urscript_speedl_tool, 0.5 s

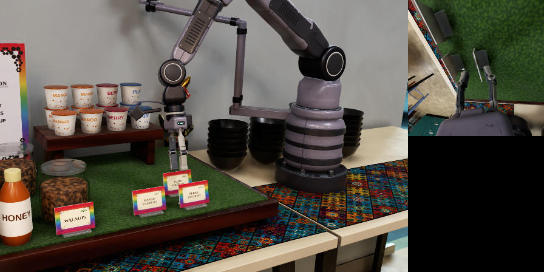R -43 321 1009, 12 97 -21, -50 24 83, 33. Camera 1203, 1 25 97, 100 -4 0

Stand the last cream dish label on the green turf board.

speedl(in_tool([-0.001, 0.001, 0.043, 0.00, 0.00, 0.00]), a=5)
rq_move(255)
